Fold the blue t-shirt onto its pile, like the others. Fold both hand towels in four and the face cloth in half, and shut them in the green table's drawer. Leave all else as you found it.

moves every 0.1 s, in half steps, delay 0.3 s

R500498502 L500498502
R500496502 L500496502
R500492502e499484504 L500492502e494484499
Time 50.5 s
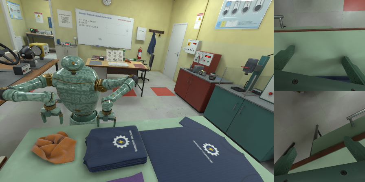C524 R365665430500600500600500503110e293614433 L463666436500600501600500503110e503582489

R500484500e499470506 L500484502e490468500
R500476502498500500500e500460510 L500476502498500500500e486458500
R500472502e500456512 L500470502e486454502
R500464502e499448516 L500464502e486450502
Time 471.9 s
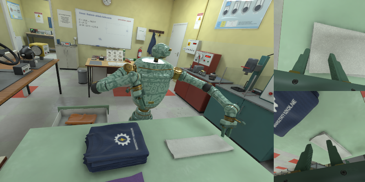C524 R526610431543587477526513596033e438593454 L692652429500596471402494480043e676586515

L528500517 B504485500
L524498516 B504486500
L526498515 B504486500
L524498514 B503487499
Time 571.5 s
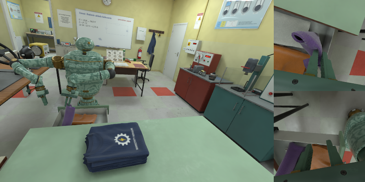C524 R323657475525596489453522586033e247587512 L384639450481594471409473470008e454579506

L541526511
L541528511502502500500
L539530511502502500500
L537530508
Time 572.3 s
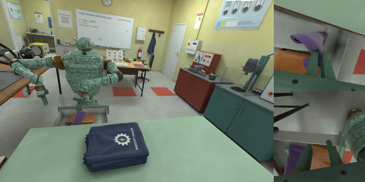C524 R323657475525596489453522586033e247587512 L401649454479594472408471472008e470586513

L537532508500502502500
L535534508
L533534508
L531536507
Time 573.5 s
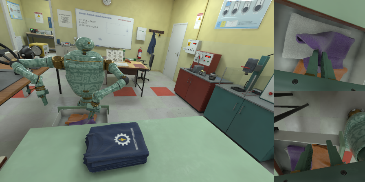C524 R323657475525596489453522586033e247587512 L423672459476593473408469474008e483598524

L523530506
L518520503
L510510502
hold
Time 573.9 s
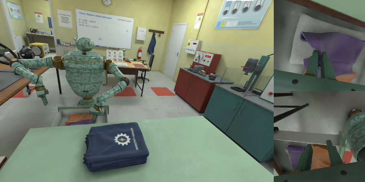C524 R323657475525596489453522586033e247587512 L429680460477594474408470474008e484602527

hold
hold
hold
hold
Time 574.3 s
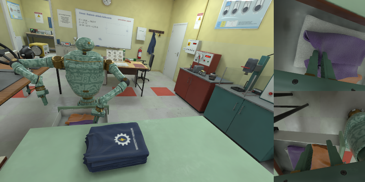C524 R323657475525596489453522586033e247587512 L431683461477594474408470474008e485604528

L498498500
hold
L498498500
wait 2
L492488499
L484474497
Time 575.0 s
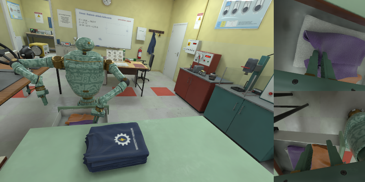C524 R323657475525596489453522586033e247587512 L431683460477594474408470474008e485604528

L472456495e494472485
L464446496
L460442495
L460442495
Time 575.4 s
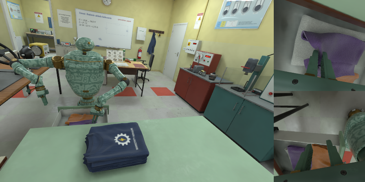C524 R323657475525596489453522586033e247587512 L429680460477594473408470474008e484602527

L461442493
L459444493
L457446493
L453446492502500498500
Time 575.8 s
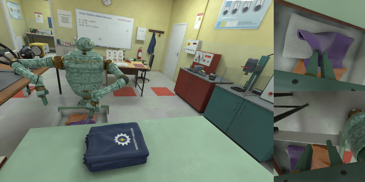C524 R323657475525596489453522586033e247587512 L421668459477594473408471474008e482596523

L453446492
L451448492
L451450492
L451448492502500500500
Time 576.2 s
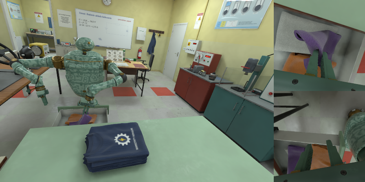C524 R323657475525596489453522586033e247587512 L411656457478594474408472474008e478590518

L455446492
L459446493
L465444494502498500500
L468440495502496500500
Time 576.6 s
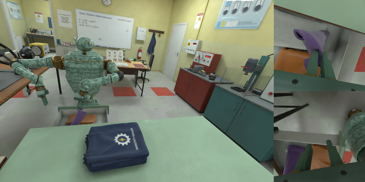C524 R323657475525596489453522586033e247587512 L401645455478594475408472473008e471584513

L471438493502494502500
L471438493502492502500
L475436494502492502500
L476434496502492502500
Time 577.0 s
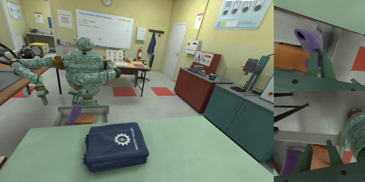C524 R323657475525596489453522586033e247587512 L394633453479595476408472471008e464578510

L479430494502492502500
L480432497502492502500
L487444496502494502500
L490460498502496500500
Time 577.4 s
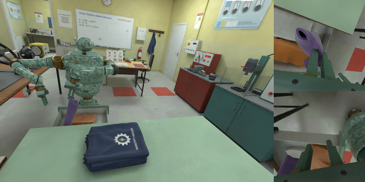C524 R323657475525596489453522586033e247587512 L388618452479595476411471465008e458568508

L496478499500496500500
hold
hold
hold
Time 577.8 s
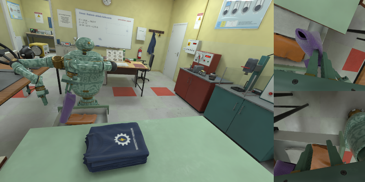C524 R323657475525596489453522586033e247587512 L385609451479595476413471461008e454563508

hold
hold
B500500494
B500500480
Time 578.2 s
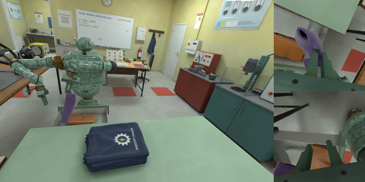C524 R323657475525596489453522586033e247587512 L386609451479595476413470461008e455563508

B500500463
B500500448
B500500439
B500500438
